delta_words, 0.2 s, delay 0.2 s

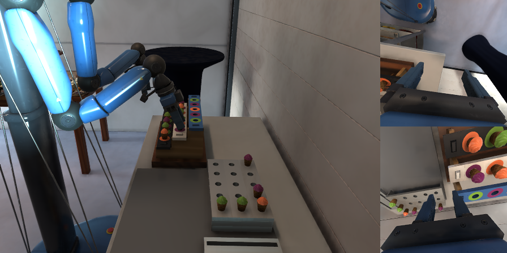R -29 427 915, 39 92 0, 0 -1 100, 43. L -231 490 1451, 15 99 0, 1 0 100, 94. Base. Camera 638, 1 44 90, 100 -1 0

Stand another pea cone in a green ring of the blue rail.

R right 38 down 14 near 82 tipaway 0 L right 0 B500499500
